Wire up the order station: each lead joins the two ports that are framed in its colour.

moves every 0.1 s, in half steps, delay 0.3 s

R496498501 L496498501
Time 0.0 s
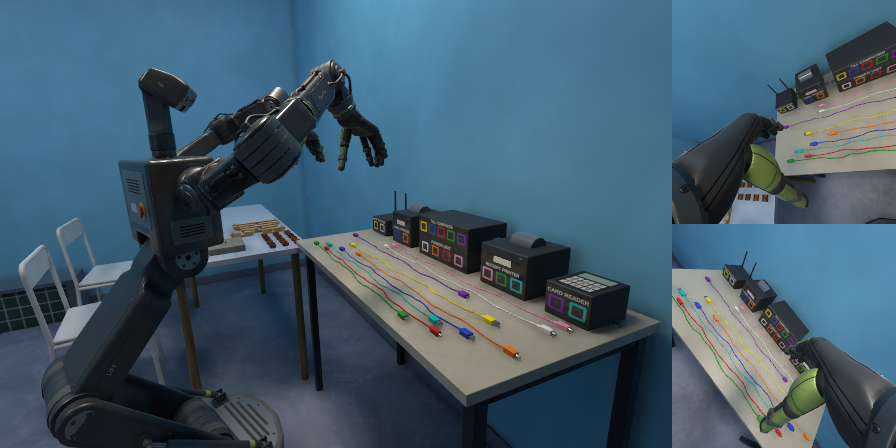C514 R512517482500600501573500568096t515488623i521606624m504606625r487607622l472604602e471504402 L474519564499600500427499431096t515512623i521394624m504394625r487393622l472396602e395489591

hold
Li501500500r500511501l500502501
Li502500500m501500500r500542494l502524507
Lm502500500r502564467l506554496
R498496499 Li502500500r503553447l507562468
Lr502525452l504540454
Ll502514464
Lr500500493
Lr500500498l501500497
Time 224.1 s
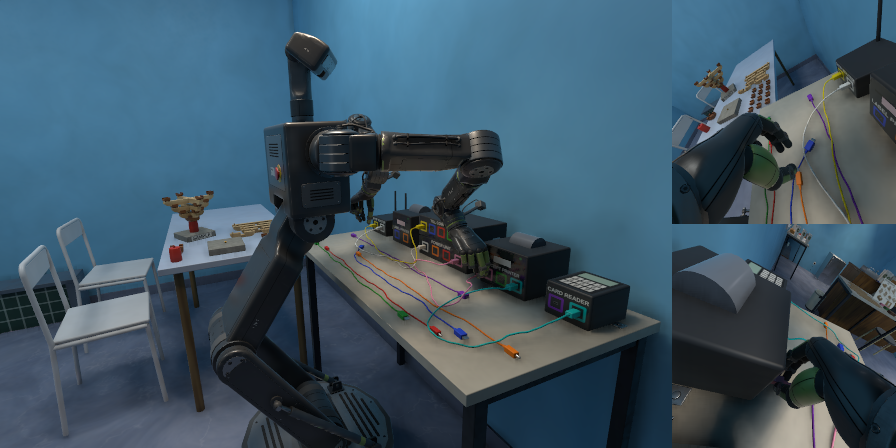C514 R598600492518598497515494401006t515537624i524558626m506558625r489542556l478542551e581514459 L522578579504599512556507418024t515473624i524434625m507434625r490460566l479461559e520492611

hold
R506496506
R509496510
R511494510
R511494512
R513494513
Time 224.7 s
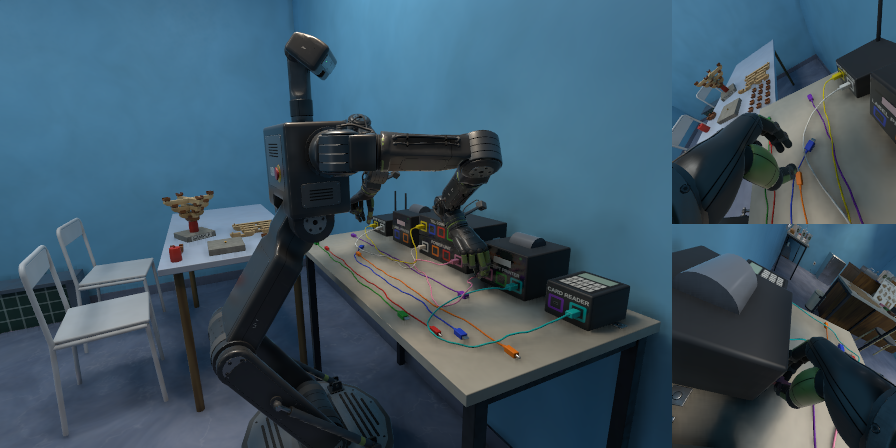C514 R599600492518598497515494401006t514537624i524558626m506558625r489542556l478542551e581514459 L522578579504599512556507418024t515473624i524434625m507434625r490460566l479461559e520492611

R512496515501498498500
R513494513
R514494509
R515494507
R515494507
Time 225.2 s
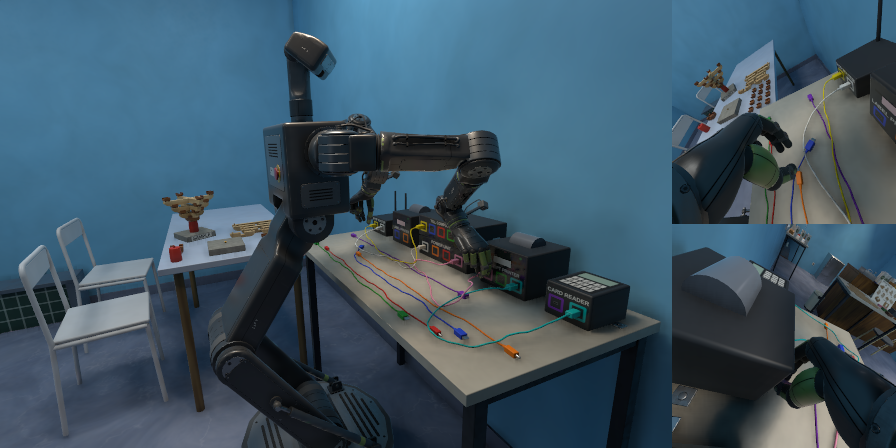C514 R600600493517598496515493401006t514538623i524558626m506559625r489542556l478542551e581514461 L522578578505599512556507418024t515473624i524434625m507434625r490460566l479461559e520492611

hold
hold
R505496504501500498500i497485494r500501500 L500502500500494500500t500501500i500499500m500499500
R496498499500500500500t504516494i498490496m500492496r500500502l500499501 L499504497500488500500
R496498499t502501499i499500499m500501499r500499506l501498505 L497506495501480498500
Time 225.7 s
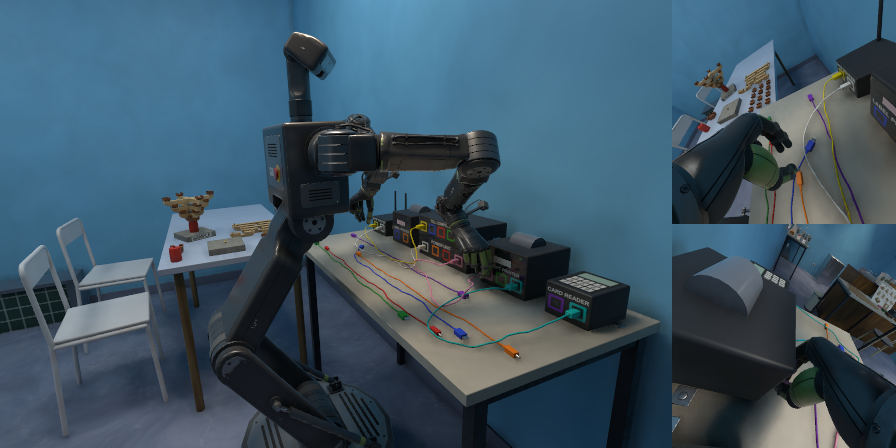C514 R600600493516599496515493401006t513538623i524558626m506559625r489542556l478542551e581514461 L522578578505599512556507418024t515473624i524434625m507434625r490460566l479461559e520492611

R496496499t501491501i500507500m500507500 L496508492501474498500
R494488498t501490501i500508499m501507500r500498507l501498507 L494508492501472498500
R491478497t501489501i500507499m501507500 L494508492501472498500
R480470489500502500500t500495500i500503499m500503500l500499502 L494510492501472498500
R470464482500506500500t500499500i500501500m500501500r500500502l500500501 L496510492499474497500
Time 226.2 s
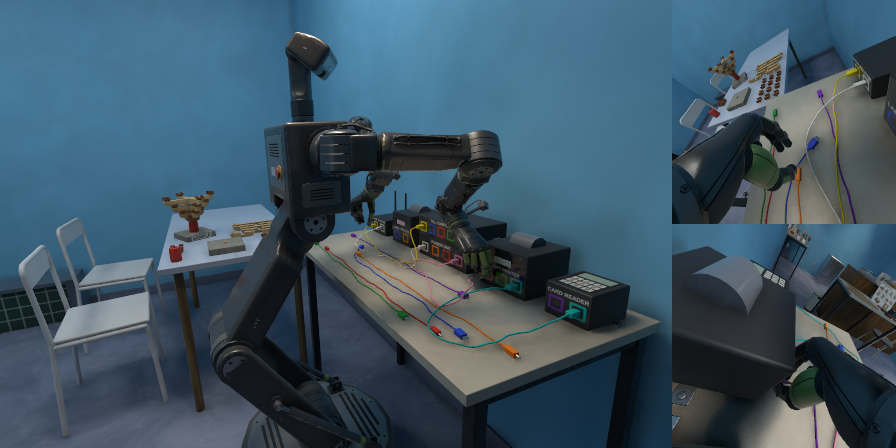C514 R600600493516599496515493401013t515534624i524562626m506563625r490541561l479540556e581514460 L522580577503599513570507429026t515474624i524433625m507433625r490460566l479461559e521494611

R457462464500518500500m500499500 L496508492499474497500
R450466449502530501500t500500501m500500501e496482456 L496508492501472498500e499504504
R459476440503536499500t500499500 L496510492501472498500e499510502
R473484436501536498500 L496510492501474498500
R484490440500536500500m500500499 L496508492501472498500
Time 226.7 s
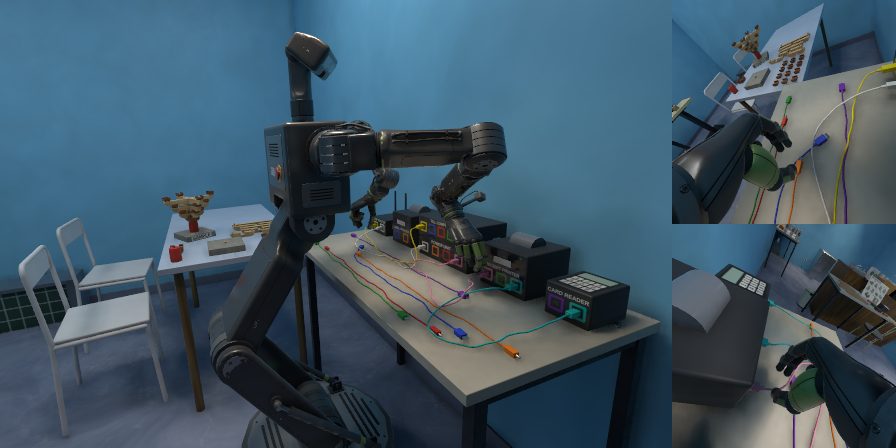C514 R592591487516599494506493400025t515527624i524567625m506567625r490540566l478539559e581510454 L521583575501599513586506449026t515474624i524433625m507433625r490460566l479461559e520498612

R491494444502536501500m500500499 L496508492501472498500
R498498442502536501500 L496510494501472498500
R502498439500536500500 L496510492499474497500
R500498437500536500500 L496508492499474497500
R498498436503536499500 L496510494501472498500
